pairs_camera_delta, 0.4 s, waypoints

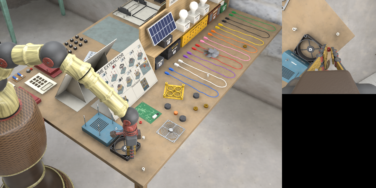R -46 296 1745, 1 71 70, 14 69 -71, 12. Base. Camera 2323, 0 -71 -70

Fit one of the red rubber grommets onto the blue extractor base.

position x=-100 y=-114 z=+14 rotation rx=+0.1 ry=-0.4 rz=+0.4 grip=-12 | base forward=+0 left=+0 turn_left=+0.0
